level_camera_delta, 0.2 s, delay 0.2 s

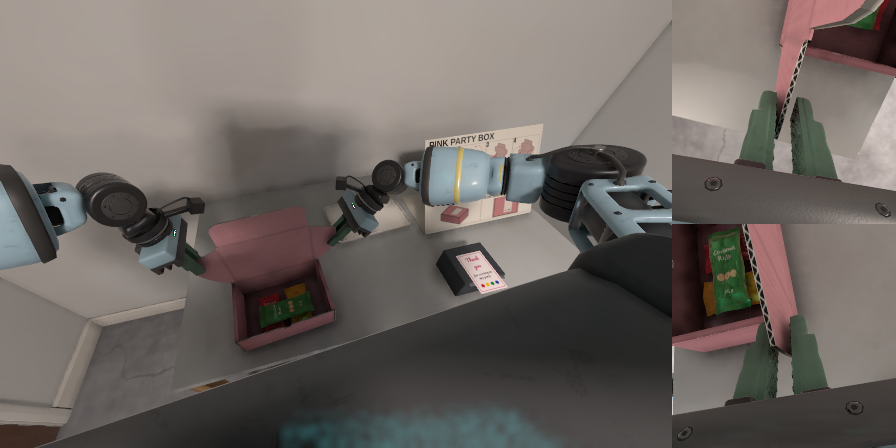R -12 486 378, -65 72 -25, -31 5 95, 11. L -300 456 279, 20 98 4, 32 -3 -95, 13. Base. Head -17 49. Camera 1416, 0 75 66, 100 0 0

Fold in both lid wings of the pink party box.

R500500500500500500495 L500500500500500500494 B500500500 E501500
